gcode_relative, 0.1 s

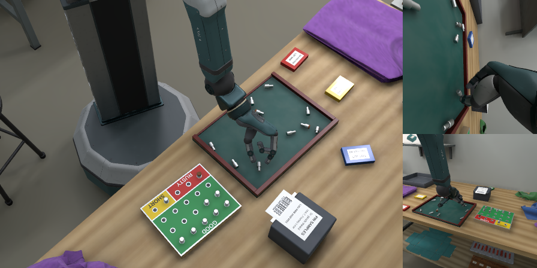R 649 221 39, 56 -25 -79, 53 84 12, 11, tips 15 27 124, 15 64 126, 6 43 74. Camera 1164 -145 1133, -50 19 -84, 38 93 -1

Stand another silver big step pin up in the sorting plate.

G91 G1 X-0.1 Y0.2 Z-2.3 A-2.2 B-1.0 C1.9 S10.0
